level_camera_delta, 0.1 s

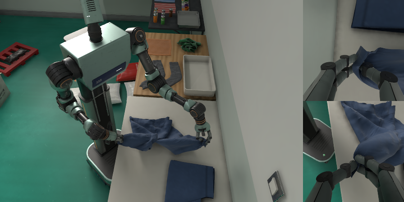R -187 1211 768, 40 85 33, 91 -36 -19, 0, tips 0 -1 143, 12 11 146, -12 12 146. L 349 1212 761, 33 89 -31, -94 35 3, 0, tips 0 13 145, 12 0 146, -12 1 146. Base. Camera 1336, 1 74 67, 100 -1 0

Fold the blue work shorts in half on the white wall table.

R496501501500499501500t500524483i500477488m500475488 L501499500500500499500t500468481i500522486m500521487 B500500500
